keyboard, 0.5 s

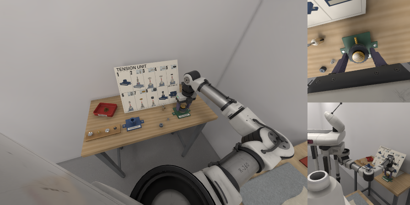R 193 506 456, 0 100 0, 95 0 30, 66. Base. Head 21 45. Camera 556, 0 71 70, 100 0 0

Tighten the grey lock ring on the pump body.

> q1 x40
